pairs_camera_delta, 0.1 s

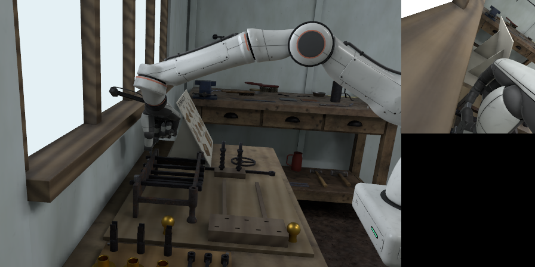R -160 50 1184, -13 93 34, 17 -31 93, 0, tips 25 51 154, 26 80 156, 9 64 89, -14 61 79, -31 59 72. Base. Camera 481, 5 -97 -26

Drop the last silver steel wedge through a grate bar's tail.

position x=+0 y=+2 z=+2 thumb thumb_x=+2 thumb_y=+13 thumb_z=-6 index index_x=+2 index_y=-12 index_z=-7 middle middle_x=+0 middle_y=+0 middle_z=+0 ring ring_x=+0 ring_y=+0 ring_z=+0 little little_x=+1 little_y=+0 little_z=+0 | base forward=+0 left=+0 turn_left=+0.0
